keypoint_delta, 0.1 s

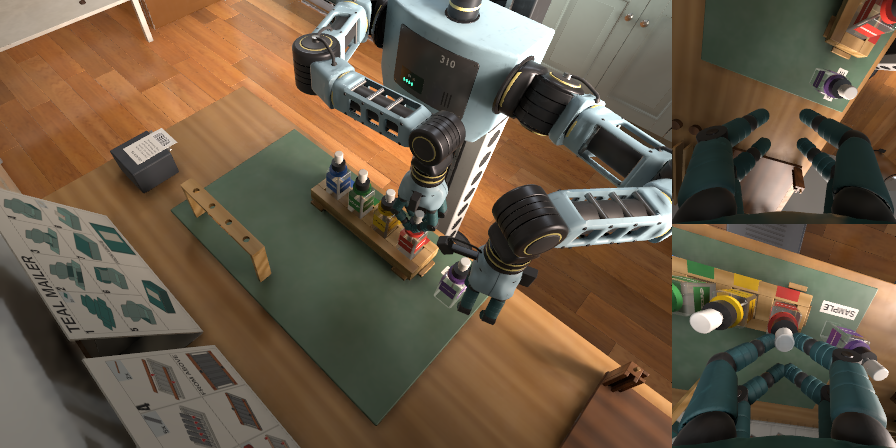R 163 685 477, 1 100 -2, 86 -2 -51, 13, tips 18 -14 130, 19 15 131, -19 5 127, -19 -5 127. L 236 633 288, 1 100 0, 42 0 91, 30, tips 19 24 131, 19 -23 131, -19 -23 131, -19 23 131. Base. Camera 1659, 0 83 56, 100 -1 0

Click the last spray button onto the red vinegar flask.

R500502499511500494488501507t500499500i500501500m500501500r500499500 L500500500502500504498500496t500500500i500500500m500500500r500499500 B500500500
